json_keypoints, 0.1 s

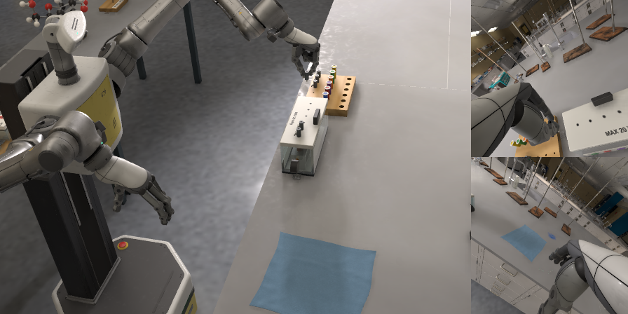R 520 -498 303, 0 0 -100, 100 0 0, 104, tips 9 -10 133, 25 112 135, 7 113 135, -11 113 131. L 732 279 217, 0 0 -100, -97 -25 0, 0, tips 17 -39 134, 18 -61 135, 7 -48 68, -11 -46 60. Base. Camera 1076 -1348 1184, -28 74 -61, 95 28 -9
{"right": {"points": [520.5, -498.4, 423.1, 458.4, -498.5, 303.2, 582.1, -498.5, 303.0], "thumb": [8.8, -10.0, 133.1], "index": [24.9, 112.3, 134.9], "middle": [6.5, 112.7, 135.3], "ring": [-11.4, 113.1, 131.3]}, "left": {"points": [732.5, 279.5, 337.3, 722.8, 276.6, 217.3, 742.2, 281.6, 217.3], "thumb": [16.7, -38.9, 133.5], "index": [17.8, -61.4, 135.2], "middle": [6.9, -48.3, 68.0], "ring": [-11.1, -46.3, 60.1]}, "base": [0.0, 0.0, 0.000]}

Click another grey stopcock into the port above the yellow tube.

{"right": {"points": [520.6, -498.6, 423.1, 458.5, -498.5, 303.2, 582.2, -498.5, 303.0]}, "left": {"points": [739.1, 225.5, 347.1, 729.1, 222.4, 227.1, 749.0, 227.8, 227.1], "thumb": [21.7, -74.9, 115.5], "index": [24.5, -26.3, 115.7], "middle": [6.8, -47.7, 68.2], "ring": [-11.1, -46.1, 60.4]}, "base": [0.2, -0.1, 0.000]}
